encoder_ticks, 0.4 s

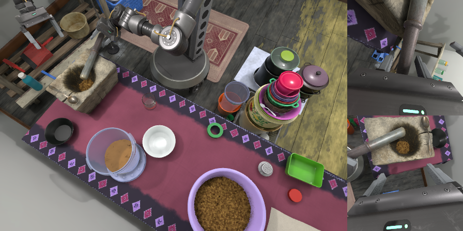R joints 68 -16 25 38 16 -96 56, 759 -79 960, 10 51 -85, 93 27 27, 110. L joints 57 18 -87 103 -22 -59 -13, 576 -35 855, 67 -41 -62, 40 -50 76, 55. Torso joints 741. Base. Camera 751 750 1614, -23 -26 -94, -74 67 0
2823,1869,2334,2482,2236,961,2685,110,2702,2256,1060,3215,1802,1382,1897,55,741,0,0,2048

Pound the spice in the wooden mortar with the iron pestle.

2824,1869,2334,2480,2235,962,2685,110,2705,2260,1056,3197,1818,1404,1885,55,741,0,0,2048
